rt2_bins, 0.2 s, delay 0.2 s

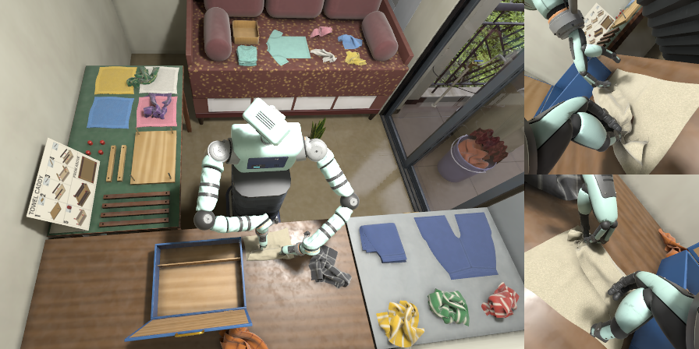R 384 -24 57, -35 -1 -94, 94 0 -35, 51, tips 12 7 105, 17 71 106, 3 71 105. L 459 96 40, 0 0 -100, 4 100 0, 0, tips 12 -37 102, 18 -44 105, 3 -45 103. Base. Camera 760 -206 1580, -44 13 -89, 10 99 9

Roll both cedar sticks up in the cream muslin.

0 127 126 127 129 123 143 130 129 127 128 128 130 128 128 131 128 125 128 128 128 128 128 255 128 128 128 128 128 128 128 128 128 128 128 128
